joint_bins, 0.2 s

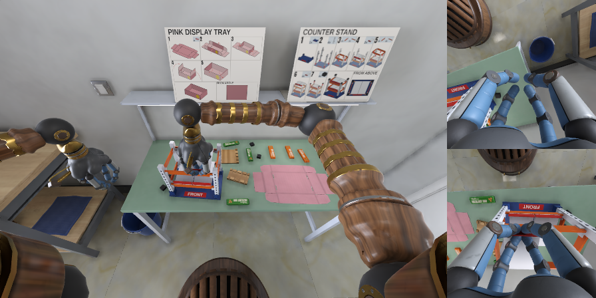R joints 14 87 -84 113 90 -96 57, 499 108 237, 0 0 -100, 73 68 0, 9, tips 0 -16 178, 14 -1 179, -1 13 178, -13 1 178. L joints 93 98 -98 124 92 -79 -35, 474 521 187, 0 0 -100, -42 91 1, 22, tips 0 21 179, 21 0 178, 0 -20 179, -21 0 179. Torso joints 318. Base. Head 0 46. Camera 116 4 764, 70 0 -72, 0 -100 0

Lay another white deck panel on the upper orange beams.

128 128 128 128 128 128 128 17 128 125 128 130 128 128 128 130 128 126 128 128 128 128 128 128 128 128 128 28 128 128 128 128 128 128 128 128 128 128 128 128 128 128 128 128 128 128
